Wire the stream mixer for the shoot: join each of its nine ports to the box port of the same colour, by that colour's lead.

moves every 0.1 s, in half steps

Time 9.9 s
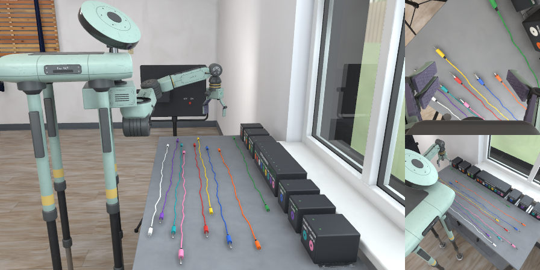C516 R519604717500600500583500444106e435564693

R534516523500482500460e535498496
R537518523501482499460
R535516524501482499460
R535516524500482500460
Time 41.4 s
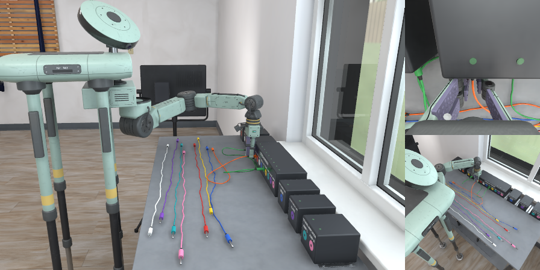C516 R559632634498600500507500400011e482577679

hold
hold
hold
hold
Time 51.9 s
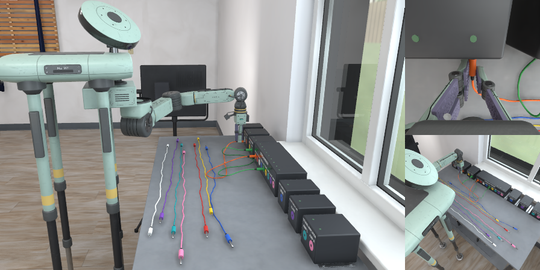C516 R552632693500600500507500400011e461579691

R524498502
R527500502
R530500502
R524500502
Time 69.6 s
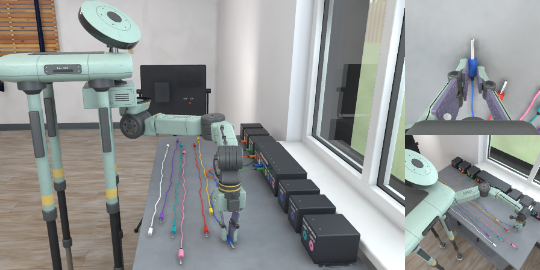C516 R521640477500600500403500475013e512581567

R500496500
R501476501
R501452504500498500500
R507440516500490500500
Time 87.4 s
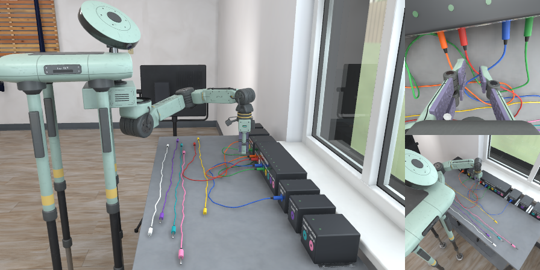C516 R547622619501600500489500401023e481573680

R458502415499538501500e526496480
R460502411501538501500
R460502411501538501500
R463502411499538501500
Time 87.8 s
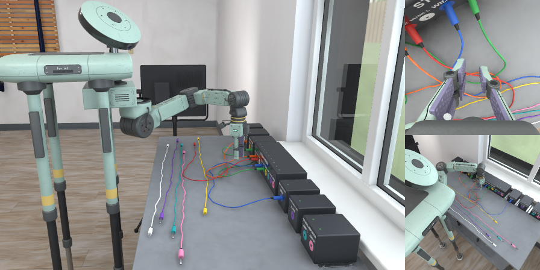C516 R539622601500600501462501407023e487572675

R463502411499538501500
R461502409499540501500e546498455
R461502412500538500500e544494454
R463502413500538500500e546500450
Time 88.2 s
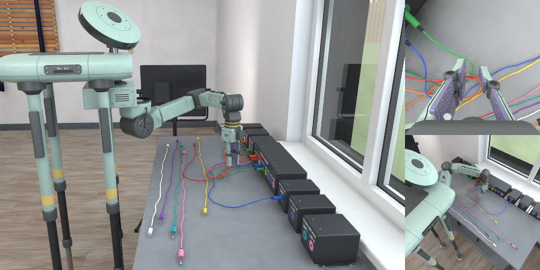C516 R531622583500600500438500421023e497572666

R461504409499538501500e547500442
R463504411499538501500e544498440
R463502411499538499500
R463500411499538499500
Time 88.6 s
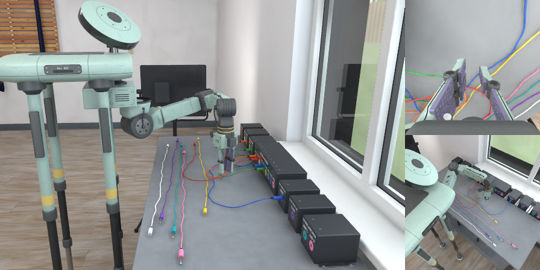C516 R523623564500600500419500441023e507572652

R461502409499538501500
R461502412499538501500
R461502412500538500500e533498417
R461502409500538500500e529494413
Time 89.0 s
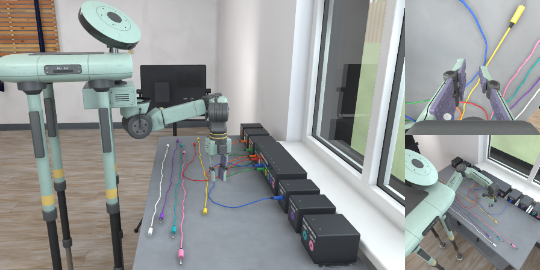C516 R515623545500600500406500466023e515572635

R463504411500538500500e525500411
R463510411499538501500e521506410
R464516418497536500500e514506414
R468518425499534499500
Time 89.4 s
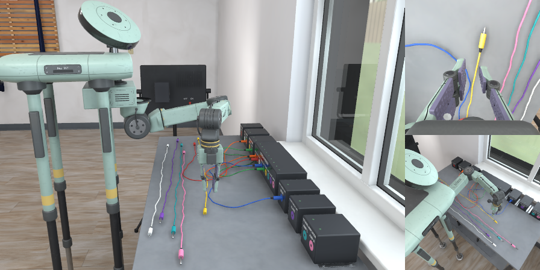C516 R508625529499600500401499489023e519572616

R475516440499526499500
R483514463499518501500
R493508484
hold
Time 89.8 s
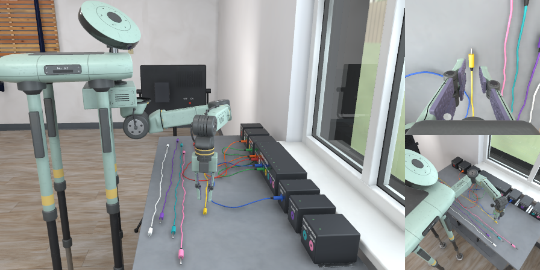C516 R503628519499600500400499506023e520574607

R500498500
hold
hold
R501516504500498500500
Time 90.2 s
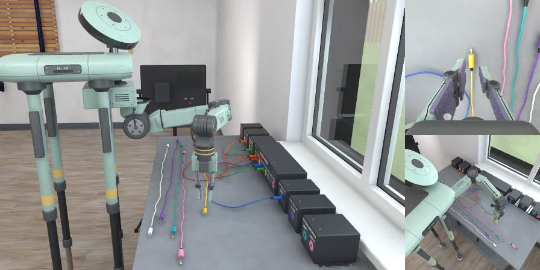C516 R503628519499600500400499506023e520574607

R503532509
R504544510501498499500
R503546509500498497500
R501542504e501516504
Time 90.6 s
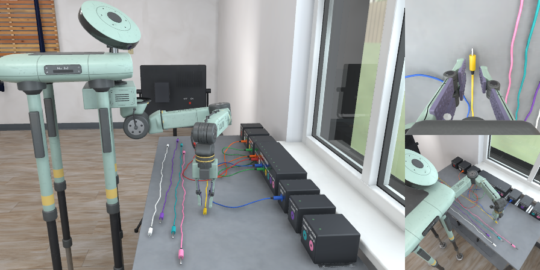C516 R504635520500600500400500505023e521578609

R501536504500498500500e501512507
R501520501
R500508500
hold
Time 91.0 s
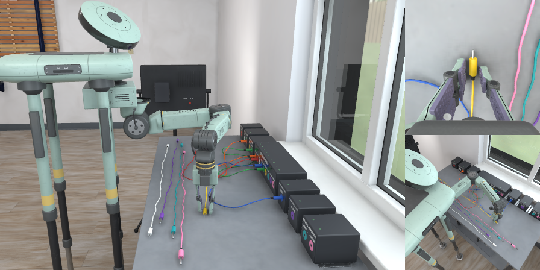C516 R504641521500600500400500504023e521580609

hold
R500500500500500500477
hold
hold
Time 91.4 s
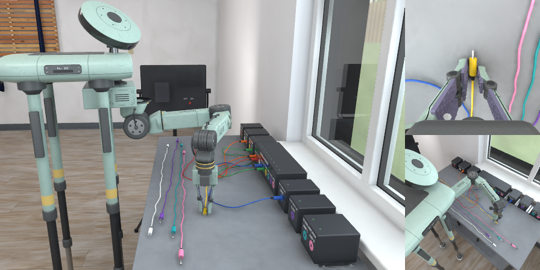C516 R504641521500600500400500504012e521580609

hold
hold
hold
hold
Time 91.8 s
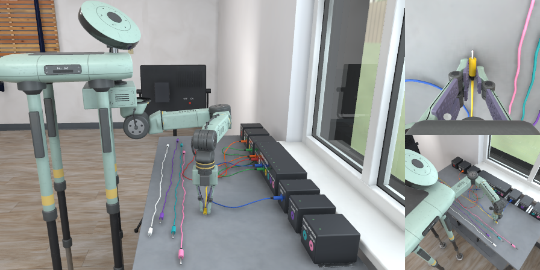C516 R504641521500600500400500504011e521580609

hold
R500486500
R501462501
R506442509500496500500
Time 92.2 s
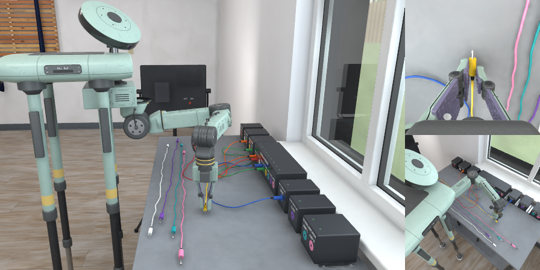C516 R504636521500600500400500503011e521579610

R514438523500486500500
R522450534500476500500e494472540
R526470541500466500500e492476547
R528486546500462500500e491484548
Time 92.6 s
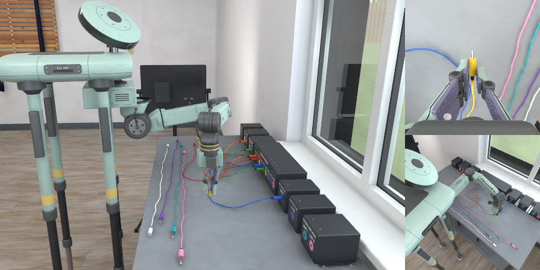C516 R509627528501600500401500485011e519573617

R531496548501460501500e491492551
R535498553501460501500
R533498554500460500500
R532498553500460500500
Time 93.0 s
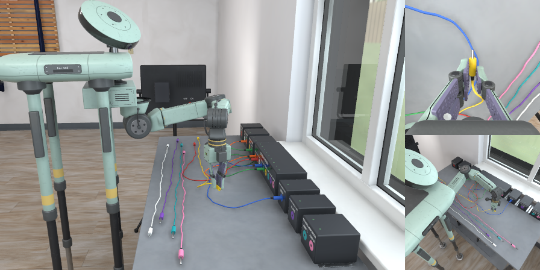C516 R515626539500600500410500457011e517572628

R532498550500460500500
R533498551501460501500
R533498554501460499500e480488551
R533496551501462499500
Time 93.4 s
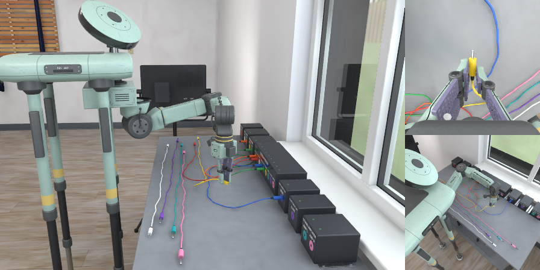C516 R522626549500600500426500433011e514572638

R533496551501460499500
R533498551500460500500
R533498554500460500500
R535498553500460500500
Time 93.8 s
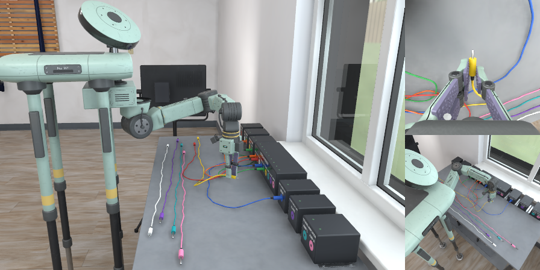C516 R529625560500600500448500415011e509571647

R533498551500460500500e477490537
R533498551500460500500
R532496553500460500500
R532498550500460500500
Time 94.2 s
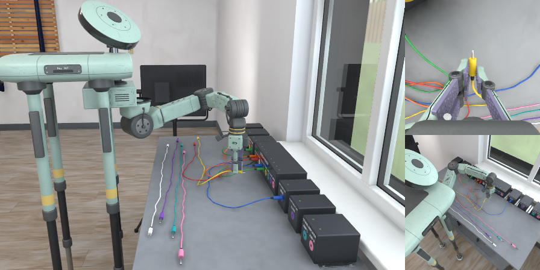C516 R536625571500600500475500403011e505570655

R533498551500460500500
R532500550501460499500
R532502547501462499500e483492520
R539516537500470500500e491500511
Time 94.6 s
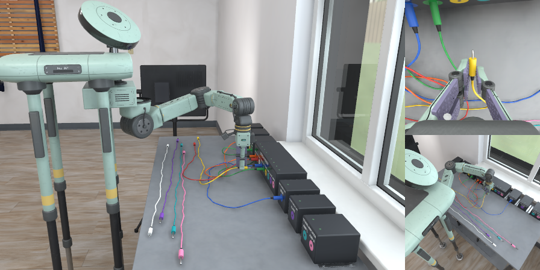C516 R543625581500600500502500400011e501569660

R548534526500484500500e503512500
R551542515500494500500
R545530506
R534514503
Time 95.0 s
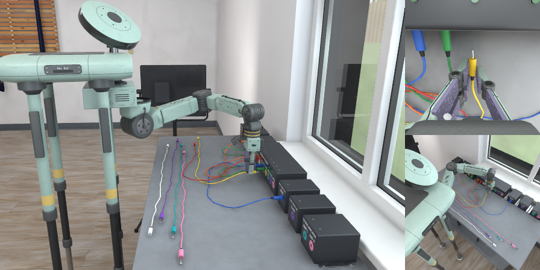C516 R552632584500600500507500400011e502573659

hold
hold
R499500499
hold
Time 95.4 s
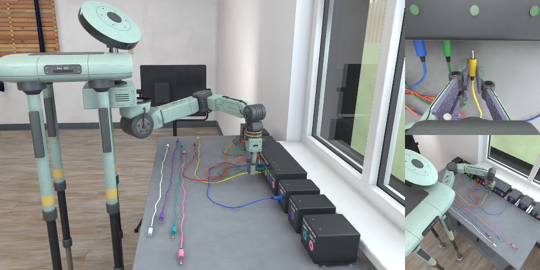C516 R554632584500600500507500400011e503573659

R507500499
R520500500
R527500502
R524500502
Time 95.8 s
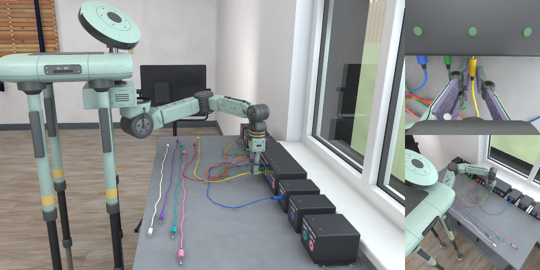C516 R558632584500600500507500400011e504574657

R521500502
R524500502
R527500502
R530500502
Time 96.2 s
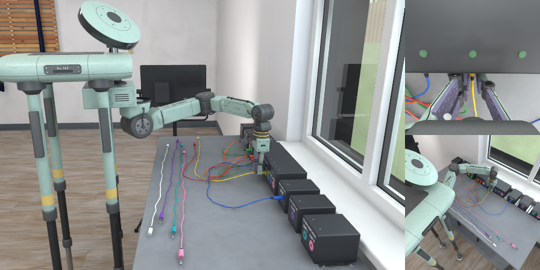C516 R561632584498600500507501400011e506575655

R527500502e504492490
R524500502e501494496
Re500498500
hold
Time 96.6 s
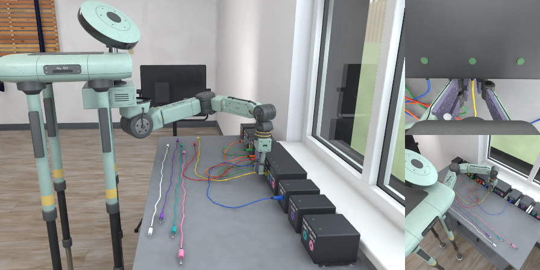C516 R562632584498600501507501400011e506574654

hold
R506500500
R499500499
R497500500
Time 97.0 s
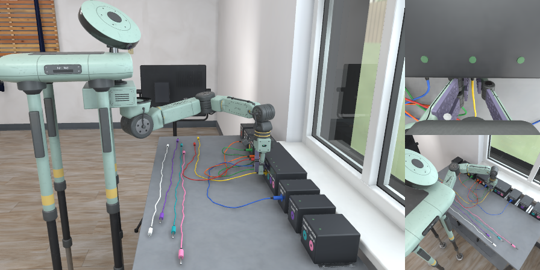C516 R562632584500600500507500400011e506574655

hold
hold
hold
R499498499500502500512
hold
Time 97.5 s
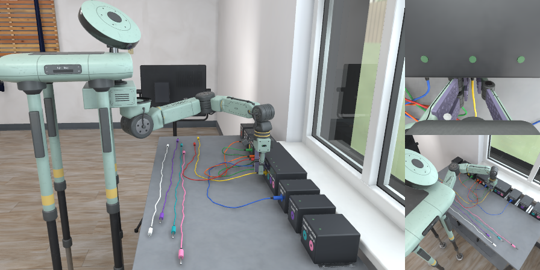C516 R562632584500600500506500400012e506574655

hold
hold
hold
hold
R499498501
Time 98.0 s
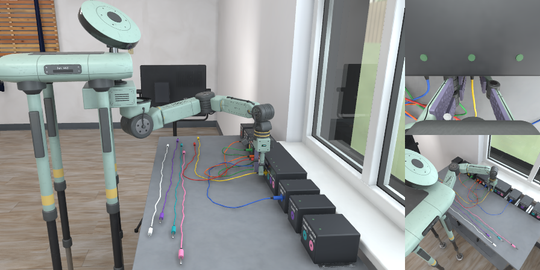C516 R562632584500600500506500400023e506574655

R492478500
R480458500500498500500
R453450504500488500500e477468522
R431456515500478500500e464466538
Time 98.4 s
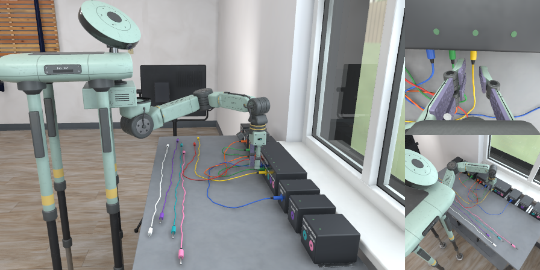C516 R555624585500600500512500401023e504571657

R429472547500472500500e447472557
R445490581499470501500e434486570
R455502603500468503500
R458502608500468503500
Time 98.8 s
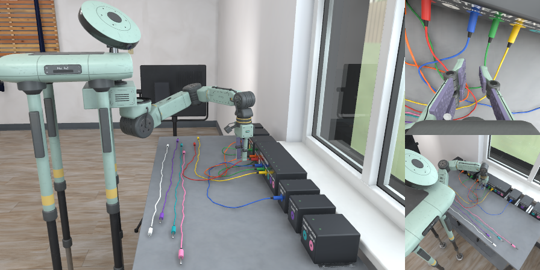C516 R544622601500600500532500405023e490567671

R459502604500470500500
R458504608500468500500e409502564
R459504607501468501500e409498556
R461502606500470503500e410498546
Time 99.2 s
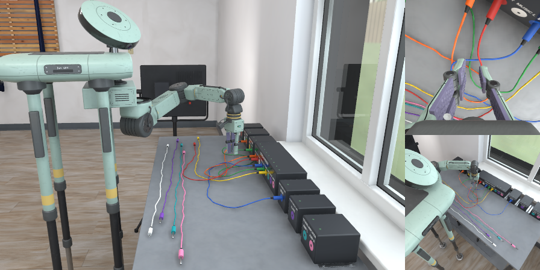C516 R536623623500600500552500415023e472568684

R461502606500470503500
R459502607500470500500
R459502607501468501500
R459502604501468501500e411502523
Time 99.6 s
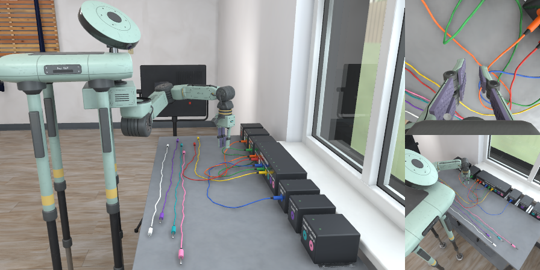C516 R528623642500600500568499426023e453570692

R461502606501470501500e414502518
R462502604500470500500e416500512
R461502606500470500500
R461500603501470501500
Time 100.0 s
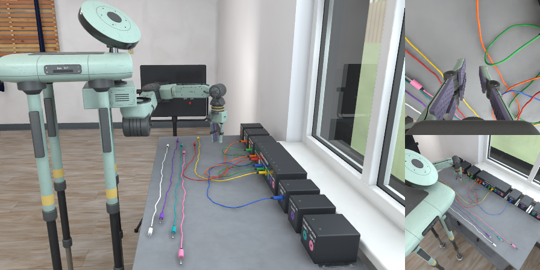C516 R519623666500600499584499445023e435570695

R458502606501470501500
R461502603501470501500e438504499
R459502604501470501500e443500497
R461500606503470500500e451500495
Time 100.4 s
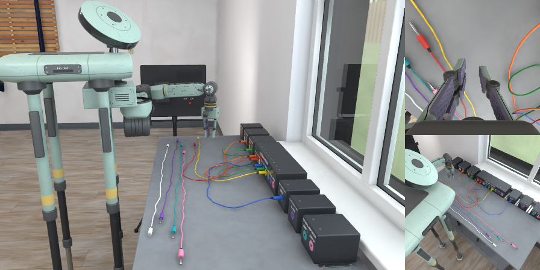C516 R511624688500600499593500464023e422572695

R461502603501470499500e459504495
R459502604500468500500e465504495
R461502603500470500500e473502495
R461504603501470501500e480504497
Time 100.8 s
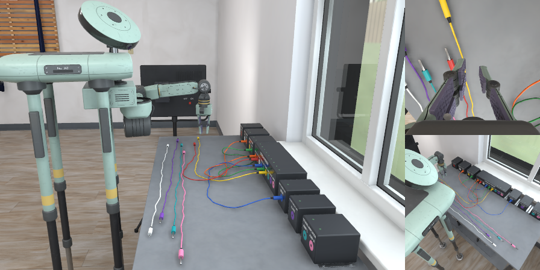C516 R502624710500600499599500486023e415573694

R462510601503470500500e484506498
R464518594503472500500e487506498
R470520580500476500500
R478518558500482500500
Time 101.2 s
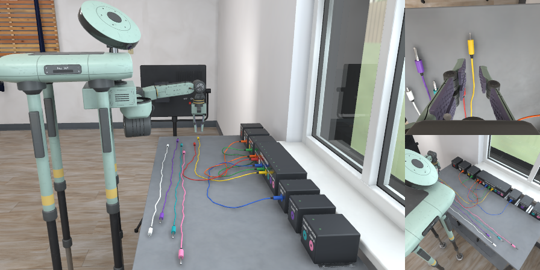C516 R495627728500600499600500505023e412574693

R490510530
hold
R501500499503500500500
hold
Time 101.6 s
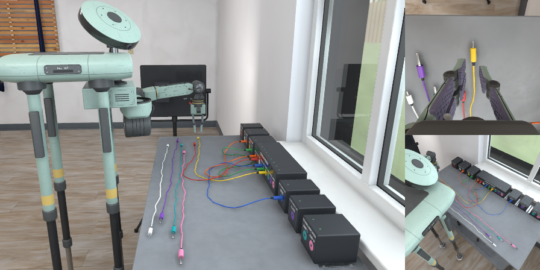C516 R495628730500600500600500507023e412575694

R500500500
R500502500
R501516504500498500500
R503532506500496500500
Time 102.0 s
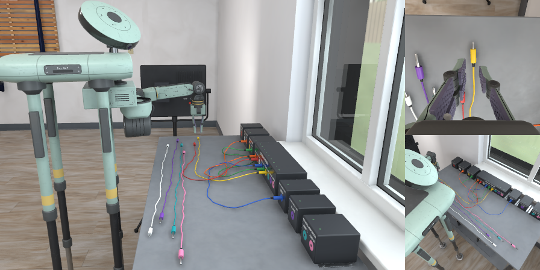C516 R495630731500600500600500508023e412576694

R503544506500496500500
R503544506500496500500e503520503
R501540504e501512501
R501534501
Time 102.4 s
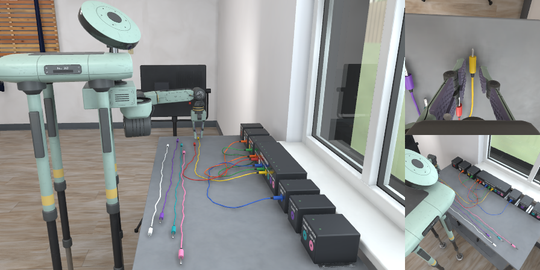C516 R495639732500600500599500511023e413580694

R500520500
hold
hold
hold
R500500500500500500477
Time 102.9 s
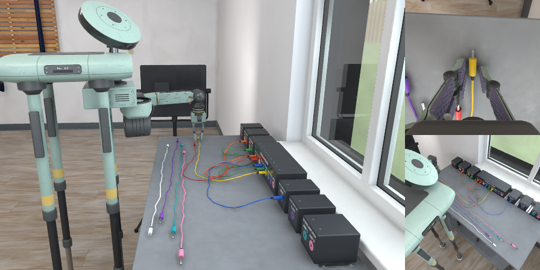C516 R495641732500600500599500511023e413581694

hold
hold
hold
hold
